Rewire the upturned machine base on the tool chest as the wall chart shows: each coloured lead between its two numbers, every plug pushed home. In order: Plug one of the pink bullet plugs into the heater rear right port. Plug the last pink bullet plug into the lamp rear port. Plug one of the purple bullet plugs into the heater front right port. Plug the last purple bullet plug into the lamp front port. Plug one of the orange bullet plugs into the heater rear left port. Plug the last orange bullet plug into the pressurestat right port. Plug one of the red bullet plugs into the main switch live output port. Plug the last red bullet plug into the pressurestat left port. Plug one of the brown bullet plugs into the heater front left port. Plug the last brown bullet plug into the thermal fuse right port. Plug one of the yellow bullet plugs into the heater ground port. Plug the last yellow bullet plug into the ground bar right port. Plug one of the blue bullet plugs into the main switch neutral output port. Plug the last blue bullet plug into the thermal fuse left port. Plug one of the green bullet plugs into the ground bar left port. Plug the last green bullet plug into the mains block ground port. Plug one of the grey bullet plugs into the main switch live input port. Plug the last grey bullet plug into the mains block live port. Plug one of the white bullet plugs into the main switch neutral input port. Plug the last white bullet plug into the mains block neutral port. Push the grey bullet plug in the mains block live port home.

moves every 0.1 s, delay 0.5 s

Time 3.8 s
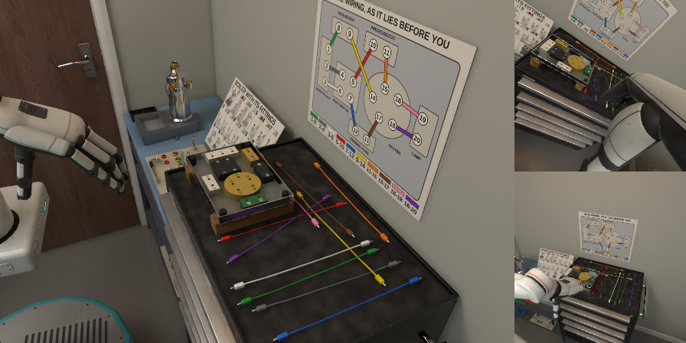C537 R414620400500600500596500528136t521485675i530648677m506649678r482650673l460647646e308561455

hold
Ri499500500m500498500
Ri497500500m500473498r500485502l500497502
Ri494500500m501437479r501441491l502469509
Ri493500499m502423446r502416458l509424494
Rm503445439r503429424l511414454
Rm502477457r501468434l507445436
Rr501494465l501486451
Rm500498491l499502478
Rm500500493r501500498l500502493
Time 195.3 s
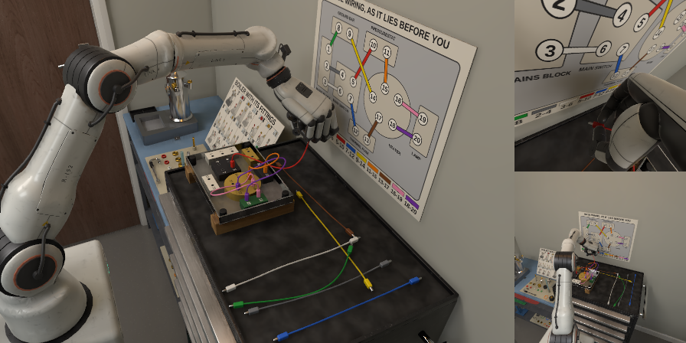C537 R537651490507600505588496453000t524552654i526580657m509563594r486559584l469558576e430579421

R458483487475481503500
R455497485476482501500
R457512486478483500500
R461525488479483499500
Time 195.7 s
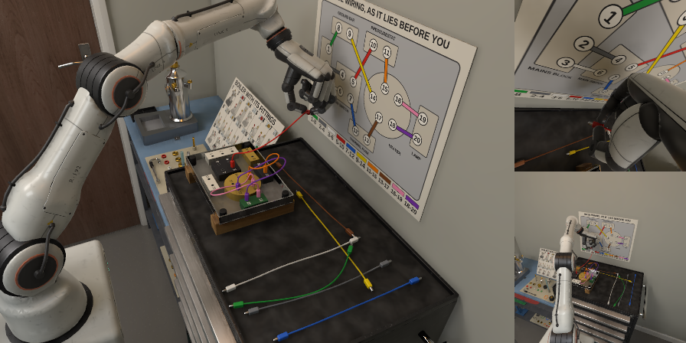C537 R531631487498596474598497480000t525553654i526579657m509564590r486560580l469559573e432584427

R473539492481485498500
R484550495483487497500
R493554497489492499500
R497549498496497500500
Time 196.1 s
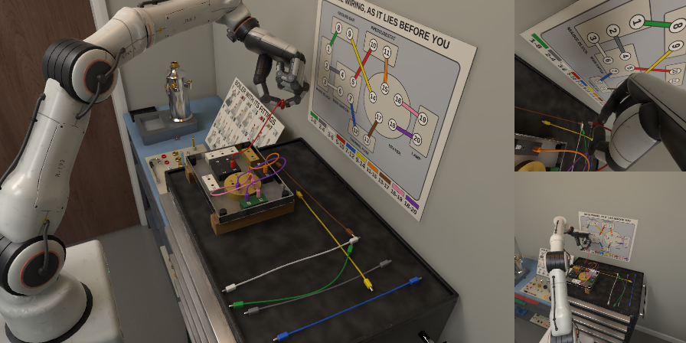C537 R514624480508581442599498510000t525553654i526579657m509564589r486560580l469559573e421576424

R499539499
R499532499500500501500
R499517498
R499505498501500500500t500504498
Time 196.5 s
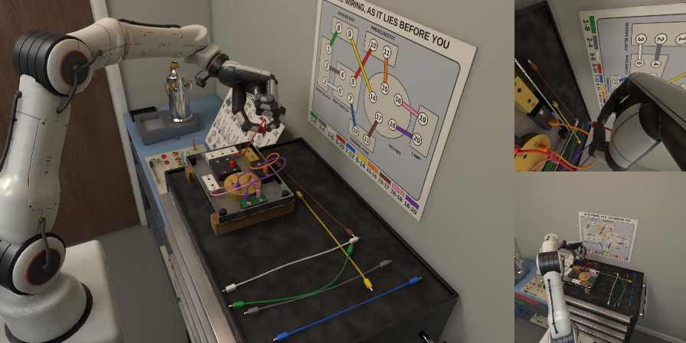C537 R504642476526561425595499532000t525553654i526579657m509564589r486560580l469559573e412571421

hold
Rt500503499i500497499m500500501r499500500
Rt500502499i500498499m500499503r500499502l501499502
R500500498i501497499m500499505r500499504l501499503
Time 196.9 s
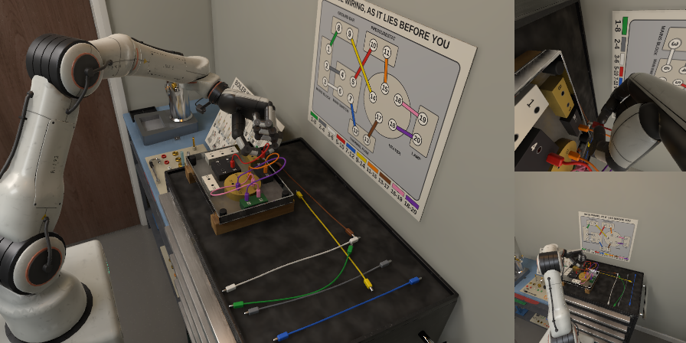C537 R504658476526560424594501533000t525553654i526579657m509564589r486560580l469559573e414574426

R499505499t501504498i501495497m500499502r500500502l501499502
R498511499t501505498m500500499r500501499l501500499
R499511499m500501497r500501497l500501498
R500507499m500501497l500501498
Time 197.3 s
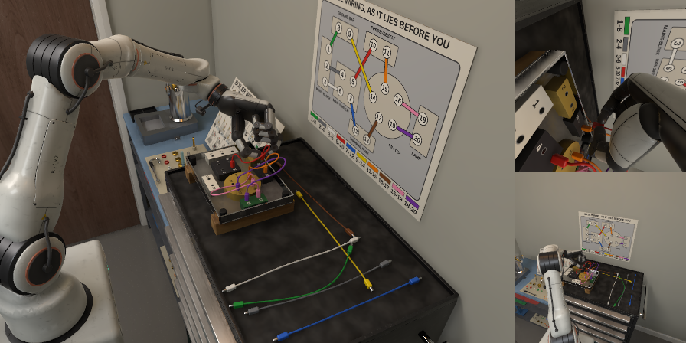C537 R504659476526560425594500533000t525553654i526580657m509564590r486560580l469559573e414574426

R499503499r499501498
R499501499
R498501500
R497501501
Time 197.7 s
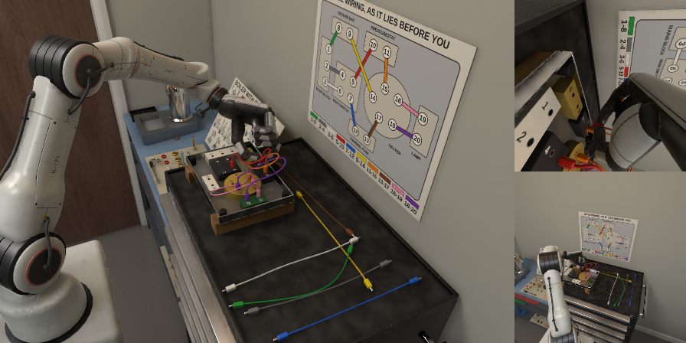C537 R504662476526560424594500533000t525553654i526579657m509563592r486560582l469558574e415575426

R497500502t501506498i501494498m500500499l500500499
R497501501t501507497i501493497
R498501500t502508497i502492496
R498502499t502508496i502491495
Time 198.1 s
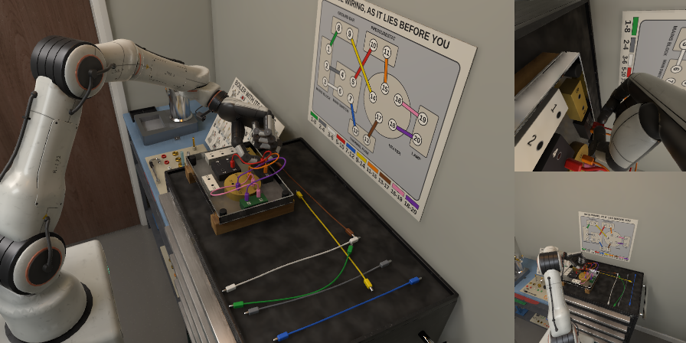C537 R504664477526560425594500533000t524553654i526579657m509564590r485561580l469559573e415576427

Rt502509496i502490495
hold
Rt502509496
hold
